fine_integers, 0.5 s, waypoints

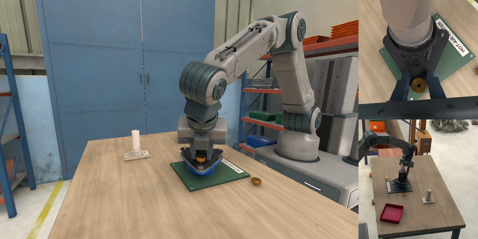R 566 46 82, -27 -44 -86, -85 53 0, 29. Camera 797 419 270, -40 -90 -20, -91 40 0
56625,4596,8160,12773,-23183,3550,2934

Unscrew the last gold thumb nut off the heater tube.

58516,6286,8196,12778,-23160,3582,2934
